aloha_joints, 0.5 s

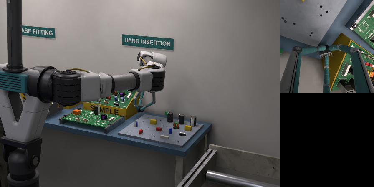R joints 91 31 -84 67 101 -74 -59, 764 -129 855, 7 39 -92, -6 92 38, 17, tips 0 -11 197, 9 6 197, -20 9 200. Torso joints 279. Base. Camera -1131 -1103 1604, 85 43 -30, 46 -89 0
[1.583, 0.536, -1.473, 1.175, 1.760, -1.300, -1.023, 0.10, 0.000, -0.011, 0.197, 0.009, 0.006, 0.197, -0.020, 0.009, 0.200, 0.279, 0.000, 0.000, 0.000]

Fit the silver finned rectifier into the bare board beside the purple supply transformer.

[1.596, 0.547, -1.467, 1.183, 1.767, -1.317, -1.023, 0.01, -0.001, -0.005, 0.194, -0.009, 0.007, 0.191, 0.009, -0.004, 0.188, 0.279, 0.000, 0.000, 0.000]
